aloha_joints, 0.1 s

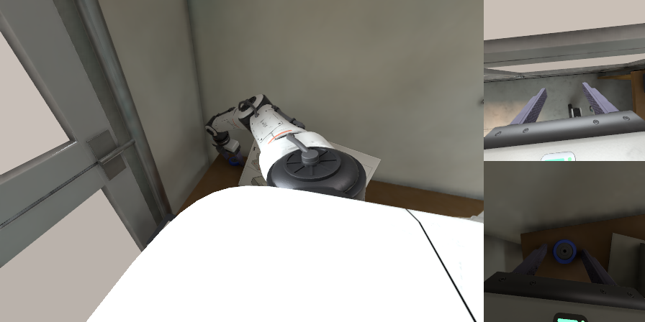R joints 74 71 -116 40 92 -56 88, 319 -809 18, -16 -39 -91, -93 37 0, 87. L joints 113 48 -88 114 100 -96 68, 438 190 337, 24 0 -97, 1 -100 0, 92. Torso joints 388. Base. Head -76 37. Camera 92 -84 591, 20 -77 -61, -97 -25 0
[1.980, 0.830, -1.529, 1.993, 1.741, -1.678, 1.179, 0.72, 1.289, 1.238, -2.032, 0.692, 1.609, -0.985, 1.544, 0.68, 0.388, 0.000, 0.000, 0.000, -1.318, 0.652]

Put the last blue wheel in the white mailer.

[1.980, 0.830, -1.529, 1.993, 1.741, -1.678, 1.179, 0.72, 1.288, 1.238, -2.032, 0.692, 1.608, -0.985, 1.545, 0.65, 0.388, 0.000, 0.000, 0.000, -1.317, 0.652]
